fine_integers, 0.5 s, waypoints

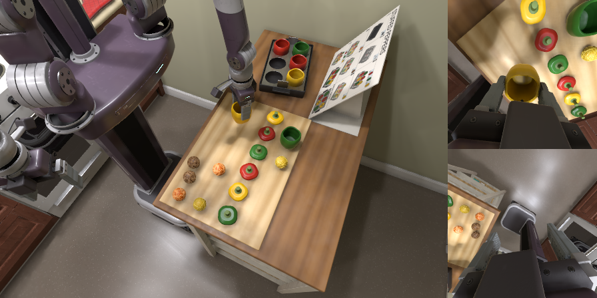R 158 -361 316, 1 0 -100, -74 -67 0, 94. L 391 142 152, 0 -1 -100, 75 -67 0, 64. Base. Camera 628 -365 846, -27 42 -86, 89 45 -6
15756,-36150,31581,28692,-12757,110,9400,39118,14249,15159,28626,12805,-65,6441,0,0,0

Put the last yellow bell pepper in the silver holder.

15757,-36088,31598,28677,-12749,117,9400,38956,34884,15123,28641,12955,-141,6134,6,-4,1
